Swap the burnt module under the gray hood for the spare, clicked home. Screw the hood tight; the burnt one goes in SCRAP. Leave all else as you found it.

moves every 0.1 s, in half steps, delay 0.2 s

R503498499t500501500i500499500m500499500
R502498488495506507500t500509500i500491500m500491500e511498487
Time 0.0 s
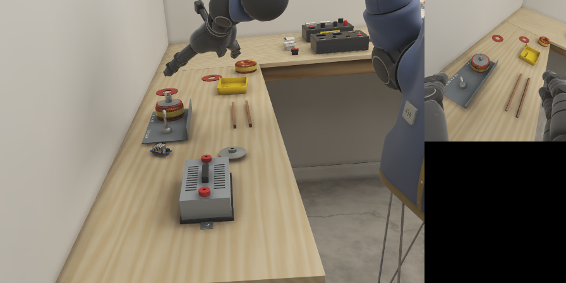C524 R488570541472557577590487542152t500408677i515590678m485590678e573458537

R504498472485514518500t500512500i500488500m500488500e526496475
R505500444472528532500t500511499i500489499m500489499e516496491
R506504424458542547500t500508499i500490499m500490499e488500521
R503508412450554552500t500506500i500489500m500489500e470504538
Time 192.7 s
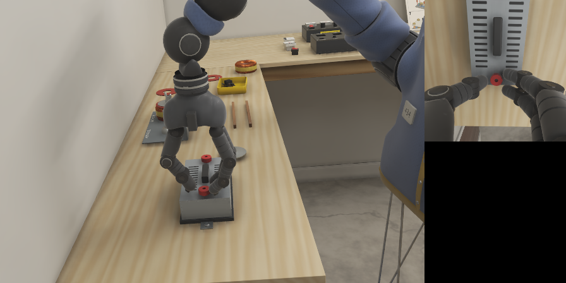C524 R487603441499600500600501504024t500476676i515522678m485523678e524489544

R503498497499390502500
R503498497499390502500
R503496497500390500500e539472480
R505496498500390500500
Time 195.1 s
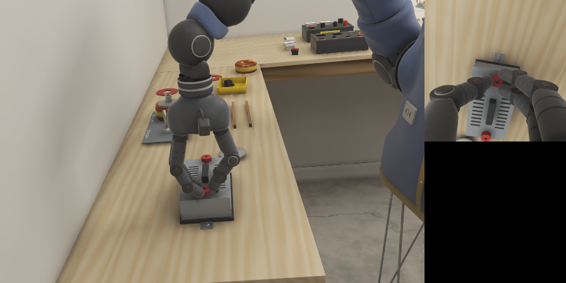C524 R489605441499600499400499494008t500484676i515515678m485516678e554469528

R504500495500608500500
R501500496501610498500
R501500496501612498500
R501502496500612500500
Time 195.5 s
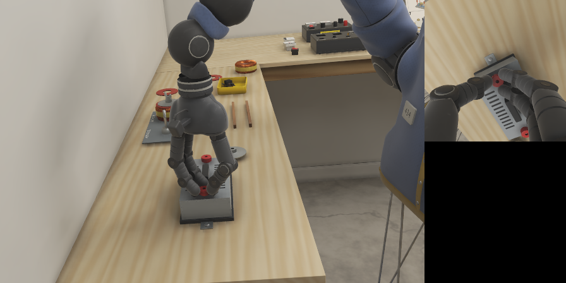C524 R489605441499600499419500559008t500484676i515515678m485515678e543474535

R501502496500612500500e457532514
R501502496501610498500
R501502498501612498500
R501502498502612501500
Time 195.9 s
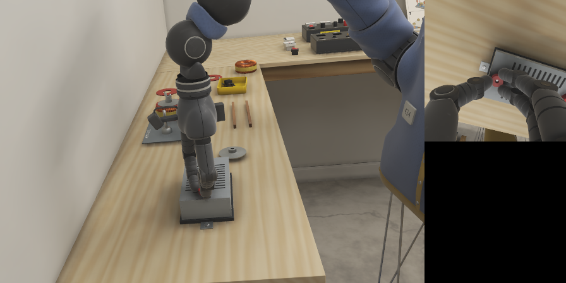C524 R488605441499600499487501599008t500484676i515515678m485515678e534480540

R503502499502612501500
R503502499500610500500e461538509
R502502501501608498500
R504502501501606498500
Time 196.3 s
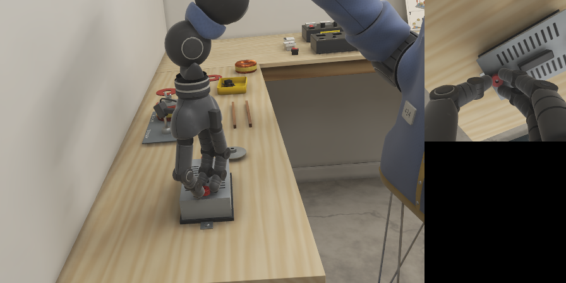C524 R488604441499600499563501578008t500484676i515514678m485515677e525487543

R504502499501602498500e475526506
R504502499500596500500
R504502499502590501500e478524503
R504504501501594498500i500493498m500496499
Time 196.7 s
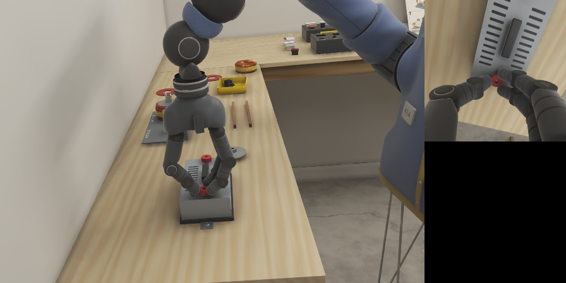C524 R487604441500600499599500514008t500483676i515513678m485514677e519494546

R504504501501602498500e471532505
R506504502501606498500
R506502500502602501500
R506504500502602501500e473536503
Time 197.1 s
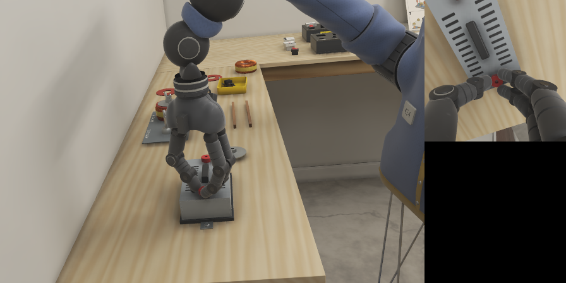C524 R487604442500600499585500447008t500483676i515513678m485515678e514499548

R508504501501602498500
R508504501501602498500e477532505
R507504498501602498500e480530502
R509504499502598501500
